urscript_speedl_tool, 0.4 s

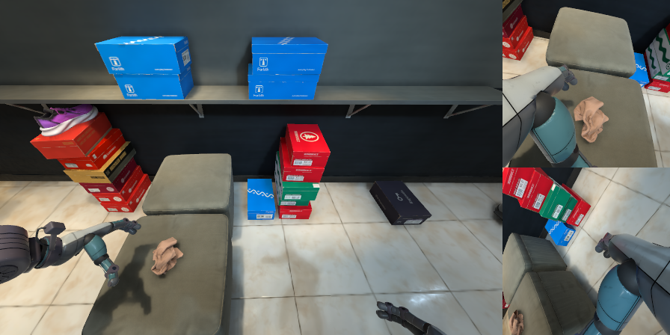R 315 576 55, -94 24 24, 34 67 66, 119, tips 21 -44 130, 30 160 131, 6 160 131. L -352 550 236, 64 76 -10, 30 -36 -88, 119, tips 21 44 130, 30 -159 131, 5 -160 132. Base. Head 0 42. Camera 1101, 0 67 74, 100 0 0

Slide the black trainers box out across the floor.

speedl(in_tool([0.000, 0.000, 0.000, 0.00, 0.00, 0.00]), a=5) # right
rq_move(0) # right
set_thumb([0.000, 0.000, 0.000]) # right
set_index([0.000, 0.000, 0.000]) # right
set_middle([0.000, 0.000, 0.000]) # right
speedl(in_tool([0.000, 0.000, 0.000, 0.00, 0.00, 0.00]), a=5) # left
rq_move(0) # left
set_thumb([0.000, 0.000, 0.000]) # left
set_index([0.000, 0.000, 0.000]) # left
set_middle([0.000, 0.000, 0.000]) # left
set_base([0.013, -0.129, 0.001])
set_head([0.00, 0.00])
